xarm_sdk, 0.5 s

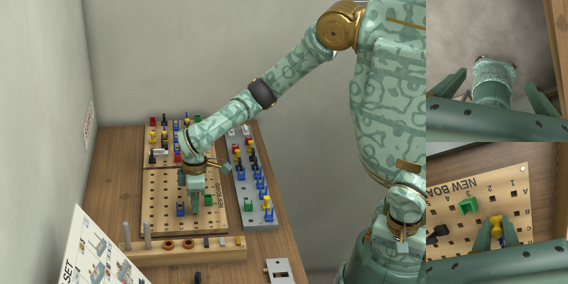R 331 -494 850, 0 0 -100, 80 60 0, 21. L 346 43 899, 0 0 -100, 0 -100 0, 110. Base. Camera 1315 165 1774, -73 -45 -52, -52 85 0
right.set_servo_cartesian([331.4, -494.2, 850.0, -180.0, 0.3, 126.5])
right.set_gripper_position(161)
left.set_servo_cartesian([345.5, 42.6, 899.3, -180.0, 0.0, 0.0])
left.set_gripper_position(850)
base.move(0.0, 0.0, 0.0)

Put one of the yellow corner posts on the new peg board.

right.set_servo_cartesian([331.9, -494.3, 840.1, -180.0, 0.3, 126.5])
right.set_gripper_position(0)
left.set_servo_cartesian([345.6, 42.4, 899.5, -180.0, 0.0, 0.0])
base.move(0.0, 0.1, 0.0)
